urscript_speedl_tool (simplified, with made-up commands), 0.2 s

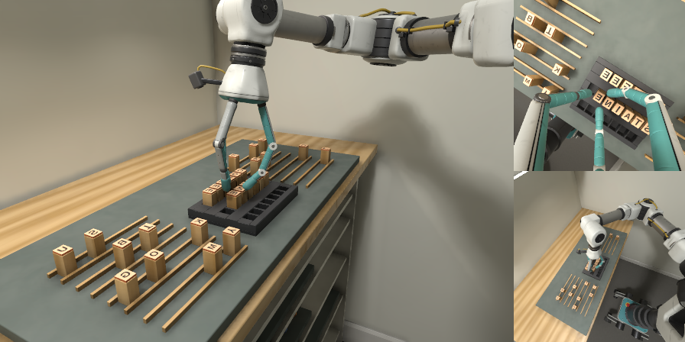R -44 254 598, -13 98 -15, 44 19 87, 32, tips 0 -22 200, 19 11 200, -20 11 200. Base. Camera 339, 0 36 93, 100 1 0

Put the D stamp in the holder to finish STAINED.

speedl(in_tool([0.071, 0.161, -0.054, -0.08, 0.19, 1.20]), a=5)
rq_move(208)
set_thumb([0.000, 0.000, 0.000])
set_index([0.000, 0.000, 0.000])
set_middle([0.000, 0.000, 0.000])
set_base([0.000, 0.000, 0.00])
